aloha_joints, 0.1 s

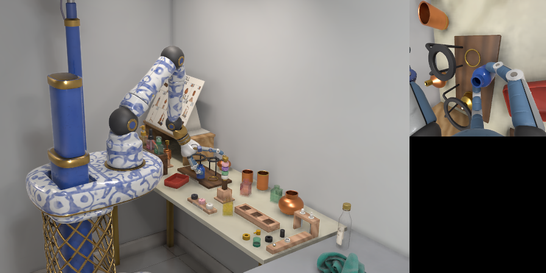R joints -11 45 15 127 -109 35 -24, 487 84 69, 44 -25 -86, -75 43 -50, 94, tips 0 -111 126, 25 11 149, -25 11 149. Torso joints 495. Base. Camera -832 -1779 996, 55 77 -32, 82 -58 1
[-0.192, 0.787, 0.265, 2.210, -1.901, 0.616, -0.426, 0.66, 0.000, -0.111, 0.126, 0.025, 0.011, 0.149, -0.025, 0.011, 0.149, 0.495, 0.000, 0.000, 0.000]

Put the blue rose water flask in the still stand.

[-0.165, 0.792, 0.246, 2.176, -1.913, 0.584, -0.458, 0.56, 0.000, -0.112, 0.126, 0.012, 0.009, 0.146, -0.012, 0.009, 0.146, 0.495, 0.000, 0.000, 0.000]
